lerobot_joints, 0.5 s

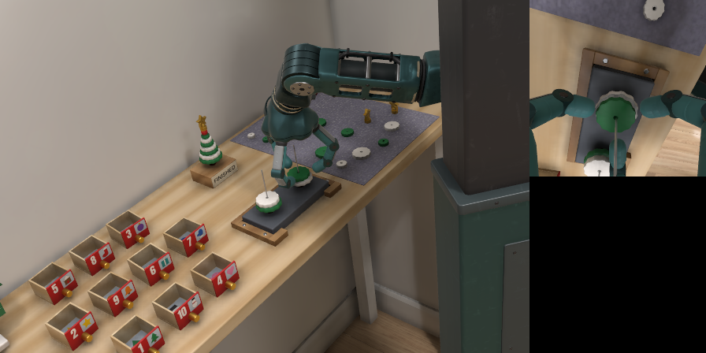R joints -77 -8 111 -31 -78 -128, 199 278 899, 0 0 -100, -90 -43 0, 50, tips 0 -34 138, 29 17 138, -29 16 138. Torso joints 813. Base. Camera -827 353 1592, 83 -1 -55, -13 -98 -17
{"j1.pos": -77.4, "j2.pos": -7.5, "j3.pos": 110.8, "j4.pos": -31.0, "j5.pos": -77.7, "j6.pos": -128.4, "grip.pos": 34, "thumb_x.pos": 0.0, "thumb_y.pos": -34.0, "thumb_z.pos": 138.0, "index_x.pos": 28.9, "index_y.pos": 16.7, "index_z.pos": 137.9, "middle_x.pos": -28.6, "middle_y.pos": 16.5, "middle_z.pos": 137.9, "t1.pos": 812.7, "forward.pos": 0.0, "left.pos": 0.0, "turn_left.pos": 0.0}

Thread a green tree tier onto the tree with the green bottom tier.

{"j1.pos": -75.7, "j2.pos": -6.1, "j3.pos": 121.0, "j4.pos": -29.5, "j5.pos": -87.0, "j6.pos": -135.7, "grip.pos": 34, "thumb_x.pos": 0.0, "thumb_y.pos": -33.5, "thumb_z.pos": 138.0, "index_x.pos": 28.5, "index_y.pos": 16.4, "index_z.pos": 138.0, "middle_x.pos": -28.7, "middle_y.pos": 17.0, "middle_z.pos": 138.0, "t1.pos": 812.6, "forward.pos": 0.1, "left.pos": 0.0, "turn_left.pos": 0.0}
